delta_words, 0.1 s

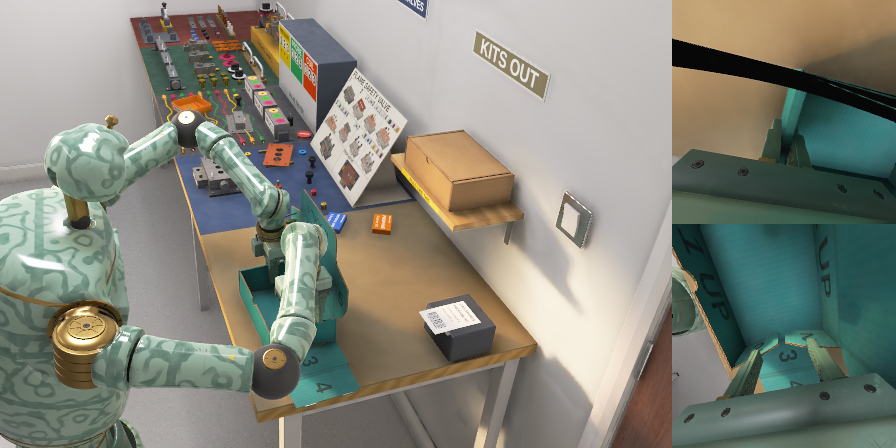R -30 978 1079, 0 100 0, 92 -1 39, 63. L -113 1018 1282, 1 100 0, 39 0 -92, 9. Base. Camera 1907, 2 56 83, 100 -4 0

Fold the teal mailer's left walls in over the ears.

R down 10 near 1 tipleft 1 open 1 L right 1 down 15 near 1 tipaway 0 close 3 B500500500
